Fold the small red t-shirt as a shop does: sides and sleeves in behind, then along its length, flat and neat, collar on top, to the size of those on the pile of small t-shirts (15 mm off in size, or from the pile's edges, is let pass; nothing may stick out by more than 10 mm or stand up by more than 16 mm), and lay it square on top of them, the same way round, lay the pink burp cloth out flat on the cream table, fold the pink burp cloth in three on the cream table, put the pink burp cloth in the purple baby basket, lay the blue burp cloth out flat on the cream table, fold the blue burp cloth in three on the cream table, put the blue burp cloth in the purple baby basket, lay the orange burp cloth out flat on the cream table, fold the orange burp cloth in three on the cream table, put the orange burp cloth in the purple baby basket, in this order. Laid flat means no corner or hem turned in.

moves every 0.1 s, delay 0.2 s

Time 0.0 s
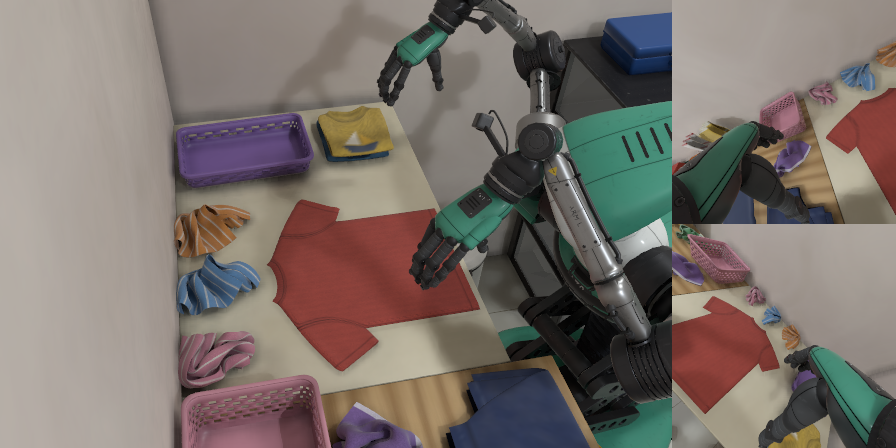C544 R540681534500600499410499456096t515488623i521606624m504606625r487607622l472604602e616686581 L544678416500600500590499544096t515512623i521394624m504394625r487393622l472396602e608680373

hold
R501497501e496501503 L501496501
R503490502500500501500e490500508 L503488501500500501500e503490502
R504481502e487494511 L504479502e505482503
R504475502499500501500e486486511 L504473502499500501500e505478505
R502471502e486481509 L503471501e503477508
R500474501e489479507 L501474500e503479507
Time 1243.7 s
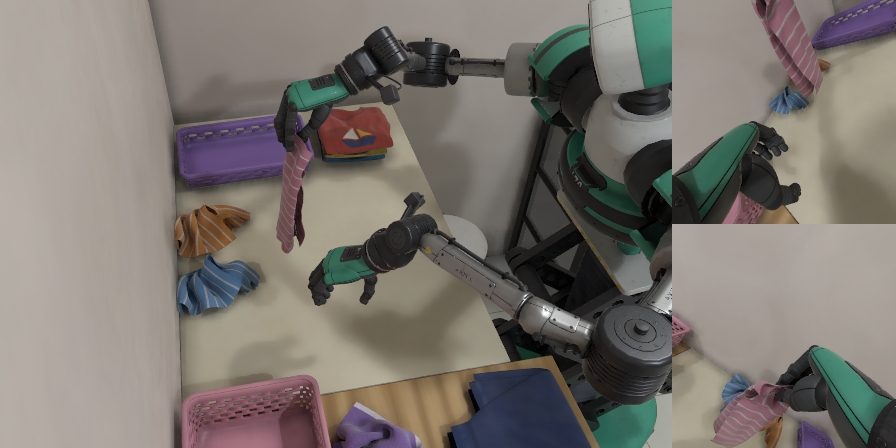C544 R484669474465593489411463473000t510542625i519553626m503554628r487547622l472549609e549677556 L506717431500600500595500468050t515485624i521421625m504421625r487420622l472418610e592665365

hold
hold
hold
hold
hold
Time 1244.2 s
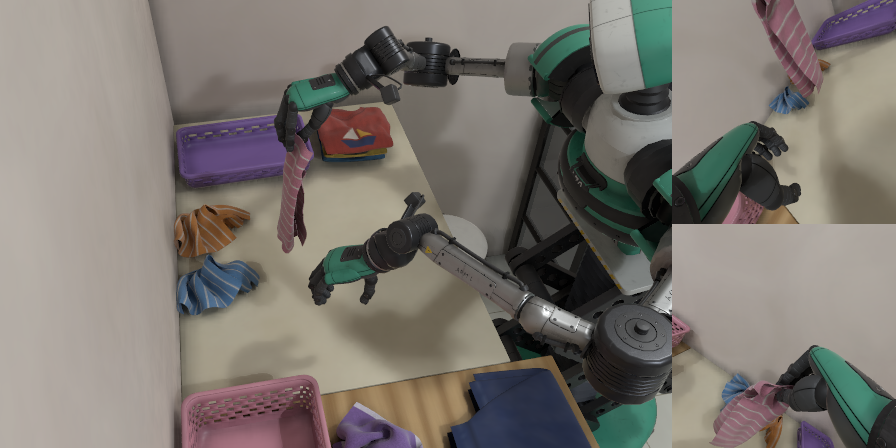C544 R484669474464593489411463473000t510542625i519553626m503554628r487547622l472549609e549677556 L506716431500600500595500468050t515485624i521421625m504421625r487420622l472418610e592665365

hold
hold
hold
hold
hold
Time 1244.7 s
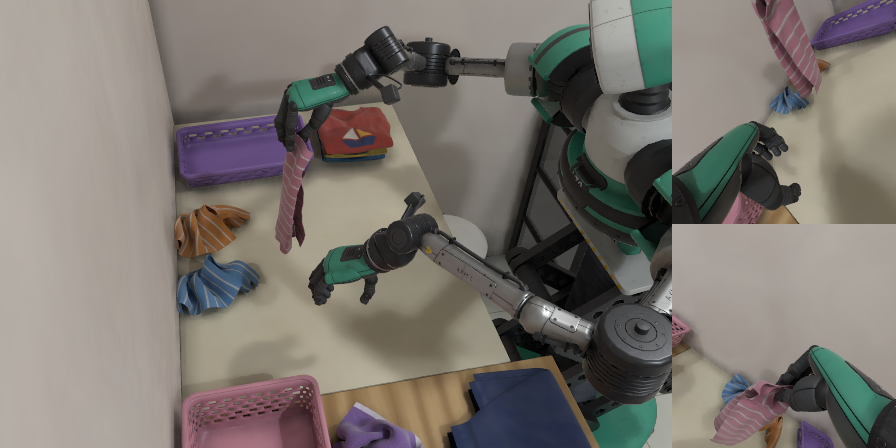C544 R484669474464593489411463473000t510542625i519553626m503554628r487547622l472549609e549677556 L506716431500600500595500468050t515485624i521421625m504421625r487420622l472418610e592665365

hold
hold
hold
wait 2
R499498509500500501500
R497497519500501502500
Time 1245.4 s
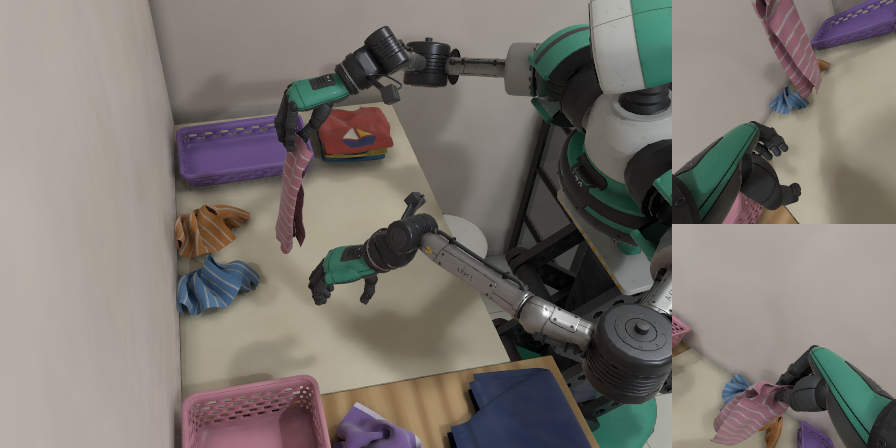C544 R484669474464593489411463473000t510542625i519553626m503554628r487547622l472549609e549677556 L506716431500600500595500468050t515485624i521421625m504421625r487420622l472418610e592665365

R495497524
R495497523499501501500
R494497523499501502500
R493497524500502502500
R493497525500502502500
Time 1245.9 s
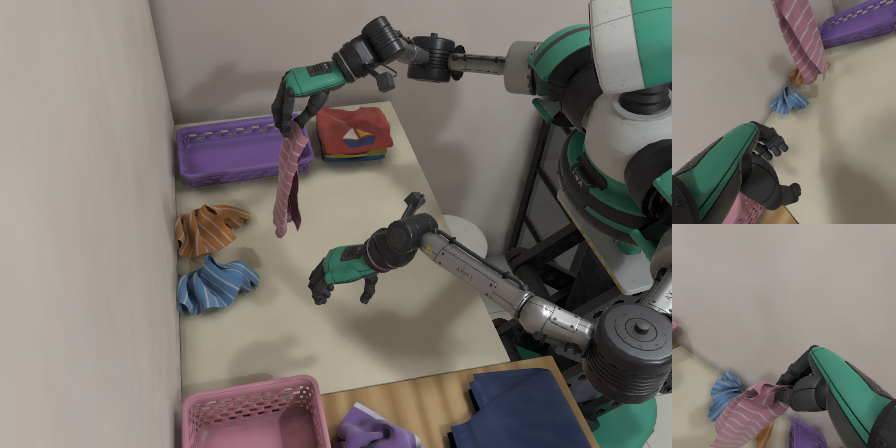C544 R481668484462592489412460475000t510542625i519553626m503554628r487547622l472549609e552677562 L506716431500600500595500468050t515485624i521421625m504421625r487420622l472418610e592665365

R493498525500501502500
R492498526500501502500
R491498527500501502500
R490498528499502502500e512496517
R489498528499502503500
